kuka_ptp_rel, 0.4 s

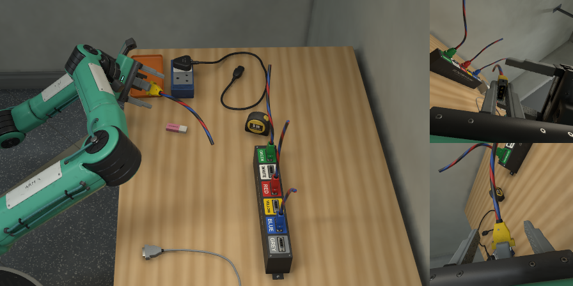R joints 121 20 -109 100 -116 89 -18, 686 -99 227, 73 -34 -60, -68 -26 -69, 75. L joints 47 2 -21 84 -82 54 -7, 692 -73 213, 17 -96 21, -71 3 70, 14. Torso joints 515. Camera 27 -1163 1429, 42 51 -75, 79 -62 2

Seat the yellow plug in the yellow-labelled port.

R: PTP_REL {A1 -0.21, A2 7.27, A3 3.69, A4 3.32, A5 3.58, A6 -9.52, A7 -5.71}
L: PTP_REL {A1 0.25, A2 0.74, A3 -0.95, A4 0.04, A5 1.05, A6 -1.00, A7 27.81}
L: GRIP(0.1)
